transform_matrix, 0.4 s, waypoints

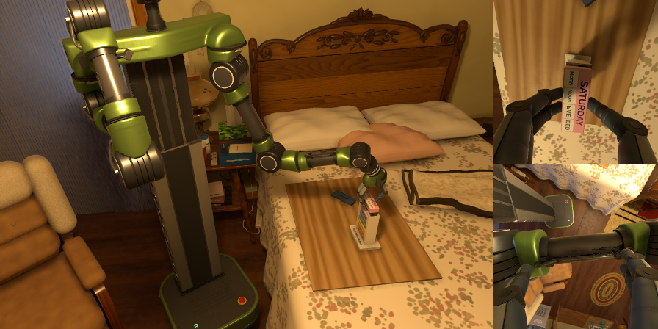R 259 -220 1535, 0 0 -100, 100 0 0, 126, tips 0 -75 146, 12 74 147, -12 74 147. L 487 602 961, -1 -1 -100, 43 90 -1, 30, tips 0 23 144, 12 -24 147, -12 -24 147. Base. Camera 1205 -311 1881, -74 38 -55, 49 87 -7
right matrix: 0.000 1.000 -0.002 0.259 1.000 0.000 -0.001 -0.220 -0.001 -0.002 -1.000 1.535; gripper: 0.126; thumb: 0.000 -0.075 0.146; index: 0.012 0.074 0.147; middle: -0.012 0.074 0.147
left matrix: -0.901 0.435 -0.010 0.487 0.435 0.901 -0.008 0.602 0.006 -0.011 -1.000 0.961; gripper: 0.030; thumb: 0.000 0.023 0.144; index: 0.012 -0.024 0.147; middle: -0.012 -0.024 0.147
base: 0.000 0.000 0.000

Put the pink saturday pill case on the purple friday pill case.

right matrix: 0.000 1.000 -0.002 0.259 1.000 0.000 0.000 -0.220 0.000 -0.002 -1.000 1.535
left matrix: -0.897 0.442 -0.022 0.487 0.442 0.897 -0.019 0.603 0.011 -0.027 -1.000 0.938; gripper: 0.015; thumb: 0.000 0.000 0.135; index: 0.012 -0.004 0.140; middle: -0.012 -0.003 0.140
